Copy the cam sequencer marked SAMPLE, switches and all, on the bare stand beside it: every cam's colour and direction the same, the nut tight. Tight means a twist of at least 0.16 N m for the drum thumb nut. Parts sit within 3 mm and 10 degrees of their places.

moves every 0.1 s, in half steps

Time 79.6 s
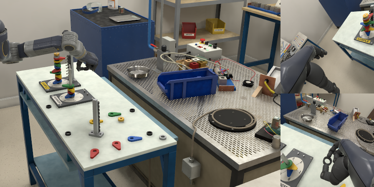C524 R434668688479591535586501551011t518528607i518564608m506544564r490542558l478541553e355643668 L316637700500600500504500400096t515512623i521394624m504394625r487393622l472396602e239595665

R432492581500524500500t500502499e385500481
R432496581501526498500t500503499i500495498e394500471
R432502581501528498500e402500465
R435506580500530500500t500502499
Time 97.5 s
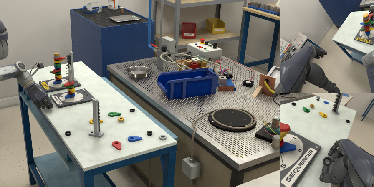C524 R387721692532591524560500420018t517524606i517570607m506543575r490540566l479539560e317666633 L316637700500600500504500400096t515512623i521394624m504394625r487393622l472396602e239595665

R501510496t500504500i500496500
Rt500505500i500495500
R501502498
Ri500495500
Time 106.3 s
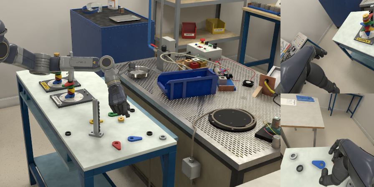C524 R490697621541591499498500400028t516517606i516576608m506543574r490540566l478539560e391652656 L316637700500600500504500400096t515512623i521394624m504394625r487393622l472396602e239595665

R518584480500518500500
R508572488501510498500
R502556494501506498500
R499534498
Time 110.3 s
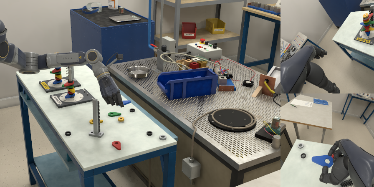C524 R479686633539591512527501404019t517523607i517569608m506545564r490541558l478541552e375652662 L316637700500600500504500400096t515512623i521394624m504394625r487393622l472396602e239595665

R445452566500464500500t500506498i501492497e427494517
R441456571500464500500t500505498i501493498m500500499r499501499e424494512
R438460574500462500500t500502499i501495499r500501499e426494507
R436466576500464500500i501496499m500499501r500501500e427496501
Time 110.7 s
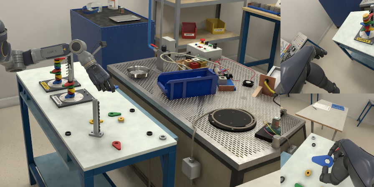C524 R466677650535591522553500415019t517523607i517569608m506545563r490542557l478542551e359651664 L316637700500600500504500400096t515512623i521394624m504394625r487393622l472396602e239595665

R435472578500464500500r500500501l501499501e429498495
R435476578500464500500m500500502e434496492
R435478578500464500500
R435482580499464502500
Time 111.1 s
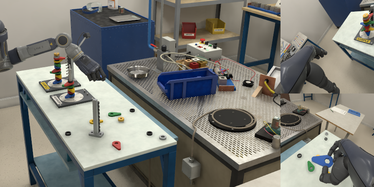C524 R451672668528591530574500433019t517523607i517569608m506545565r490542558l479541552e344651662 L316637700500600500504500400096t515512623i521394624m504394625r487393622l472396602e239595665

R435484580499466502500
R435486580502464501500
R432488581502462501500e453496483
R435492578500464500500e457494484
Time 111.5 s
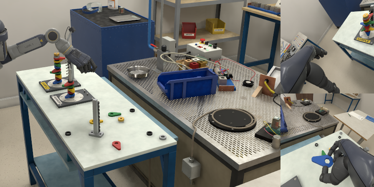C524 R436670686518591536590500456019t517523607i517569608m506545565r490542558l479541552e333650659 L316637700500600500504500400096t515512623i521394624m504394625r487393622l472396602e239595665

R438494576500464500500e464494486
R441496573500462500500
R444498570502462501500
R449500565502462501500
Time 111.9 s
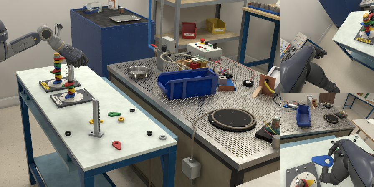C524 R423669702507591540598500482019t517523607i517569608m506545565r490542558l479541552e326650655 L316637700500600500504500400096t515512623i521394624m504394625r487393622l472396602e239595665

R453500558500462500500
R457502550500462500500
R463504544500464500500
R472506536502466501500r500500501l500500501
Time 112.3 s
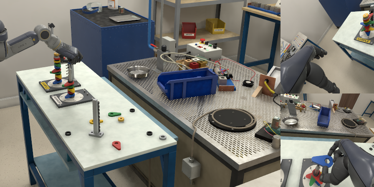C524 R414670714496592540599500510019t517523607i517569608m506545565r490542558l479541552e325651654 L316637700500600500504500400096t515512623i521394624m504394625r487393622l472396602e239595665

R478506527502470501500e503496505
R485508517500476500500
R489510511500482500500
Rt499502499m500499501
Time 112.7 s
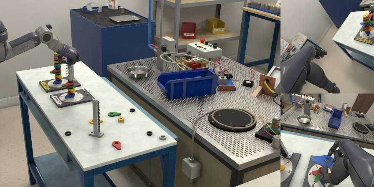C524 R410672718489592539596500527019t517523607i517569608m506545565r490542559l478541553e325651655 L316637700500600500504500400096t515512623i521394624m504394625r487393622l472396602e239595665

hold
R499498498502500501500
hold
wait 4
R501500498
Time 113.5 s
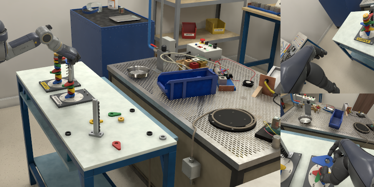C524 R410672718489591539596500527019t517523607i517569608m506544566r490542559l478541553e326651654 L316637700500600500504500400096t515512623i521394624m504394625r487393622l472396602e239595665

hold
hold
hold
R499508496500502500500
R501520496500504500500
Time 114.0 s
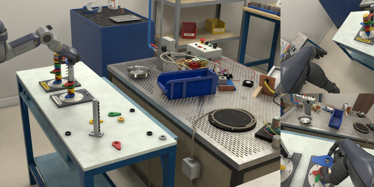C524 R411673718489591539597500526019t517523607i517569608m506544566r490542559l478541553e326652654 L316637700500600500504500400096t515512623i521394624m504394625r487393622l472396602e239595665

R501524496500504500500
R501524496
R501520498
R499518498
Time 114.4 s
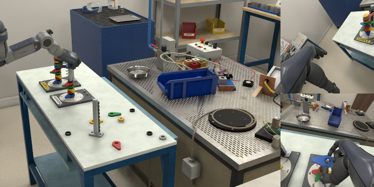C524 R411679717490591540597500524019t517523607i517569608m506544566r490542559l478541553e326654652 L316637700500600500504500400096t515512623i521394624m504394625r487393622l472396602e239595665

R499520498
R499522498
R499528498
R499534498
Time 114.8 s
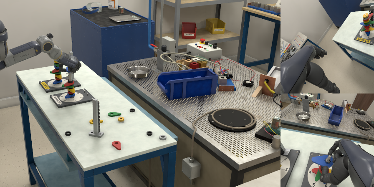C524 R411684717490591539597500524019t517523607i517569608m506544566r490542559l478541553e326657650 L316637700500600500504500400096t515512623i521394624m504394625r487393622l472396602e239595665

R499540498
R499542498
R501536498e501510490
R501530496
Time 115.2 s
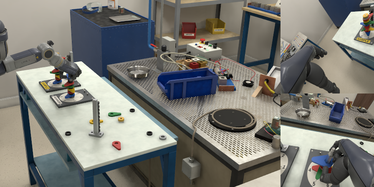C524 R411693717490591540597500524019t516523607i517569608m506544566r490542559l478541553e326661647 L316637700500600500504500400096t515512623i521394624m504394625r487393622l472396602e239595665

R499520498t501502499
R499510498
hold
hold
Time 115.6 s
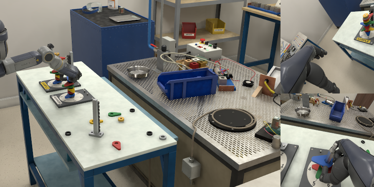C524 R411696717490591540597500524019t517523607i517569608m506544566r490542559l478541553e326662646 L316637700500600500504500400096t515512623i521394624m504394625r487393622l472396602e239595665

hold
R499500498
Rt500501500i500498500
Rt500499500i500501500
R501498496t500498500i500502500
R504492485t500496500i500503499
R512486470t499495500i500504500
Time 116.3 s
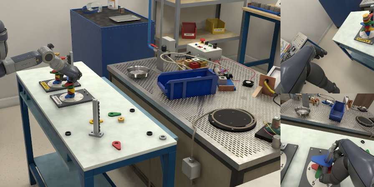C524 R411696716490591540597500524022t518521607i517572608m506544566r490542559l478541553e326662646 L316637700500600500504500400096t515512623i521394624m504394625r487393622l472396602e239595665

R527484454i499506500m500500503r500500502l500500502
R543484441500504500500i499504500m500500505l500500503
R564490439500512500500t499499500m500500506l500500503
R580496441500522500500t500505500i500495500m500500506r500498506l501498505e534496526
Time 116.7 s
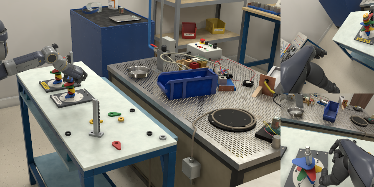C524 R421693705492591540598500520028t517517607i516577608m506544571r490542561l478541556e330664646 L316637699500600500504500400096t515512623i521394624m504394625r487393622l472396602e239595665

R591506448500528500500i500495500e543490533
R593512457500528500500i500495500m500500502e551490535
R595516462500528500500t500503500i500497500e557490532
R596520466500528500500e562488530
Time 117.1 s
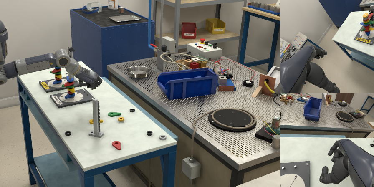C524 R442696696499591541600501500020t517522607i517571608m506544574r490540566l479539560e341662654 L316637700500600500504500400096t515512623i521394624m504394625r487393622l472396602e239595665

R597522471501528498500e565486526
R598524475501528498500t500498499i500498499e570486525
R598528477501528498500t500501499i501496498m500500498r500500499l500501499e573484520
R595530478501528498500t500499499i500499499m500500499r500501500
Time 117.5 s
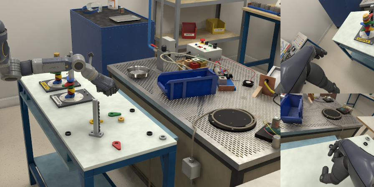C524 R464702690508591540598501479019t516522606i517569607m506544574r490540566l479539560e357659659 L316637700500600500504500400096t515512623i521394624m504394625r487393622l472396602e239595665

R592532482501532498500t501501500i500501500m499500500r500501500l500501500
R590534483501534498500m500500501r500500501l500500501
R576534488501532498500t500501501
R556532491501530498500
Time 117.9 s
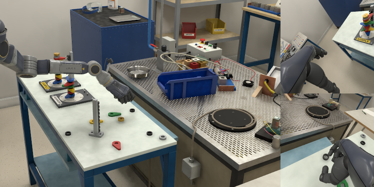C524 R484710686517591537590501456018t517523606i517569607m506544574r490540566l478539560e375656660 L316637700500600500504500400096t515512623i521394624m504394625r487393622l472396602e239595665

R535528493501524498500
R520524495501516498500
R507514498
hold
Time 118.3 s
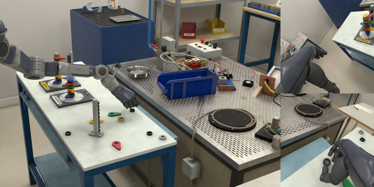C524 R490715686522591534584500445018t517524607i517570607m506544574r490540567l478539560e382656657 L316637700500600500504500400096t515512623i521394624m504394625r487393622l472396602e239595665

R497496497500500500500
hold
R499500498
R504514495
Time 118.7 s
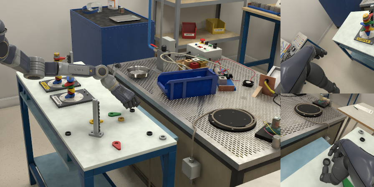C524 R490715686522591534584500445018t517524607i517570607m506544574r490540567l478539560e382656657 L316637700500600500504500400096t515512623i521394624m504394625r487393622l472396602e239595665

R509528490
R507528489
R502522494
R499514496
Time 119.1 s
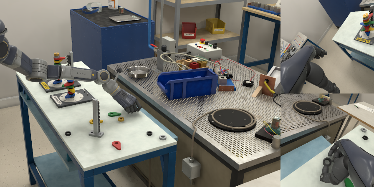C524 R492721684522591534584500445018t517524607i517570607m506544574r490540567l478539560e385658654 L316637700500600500504500400096t515512623i521394624m504394625r487393622l472396602e239595665

R499508498t500504500i500496501
Rt501505500
R499500498i501495500
Ri501495500
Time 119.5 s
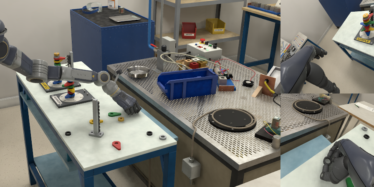C524 R492723684522591534584500445012t518528607i517566608m506544574r490540567l478539560e386659653 L316637700500600500504500400096t515512623i521394624m504394625r487393622l472396602e239595665

Rt499498499i500499499
Rt499500499i500497499m500500499r500500498l501500498
Rt499502498i500497498m500500497r500500497
R497496497t500504499l501500497
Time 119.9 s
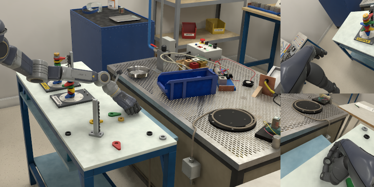C524 R492723684522591534584500445012t517527606i518564607m506544573r490540565l479539559e386659653 L316637700500600500504500400096t515512623i521394624m504394625r487393622l472396602e239595665

R496486499i500496499m500500497r500500497
R494474500t500502500i500497500m500500497r500500497l500500497
R482456503500494500500t500501500m500500497r500500497e473486524
R469442508500486500500m500500497r500501498l500501498e456482531
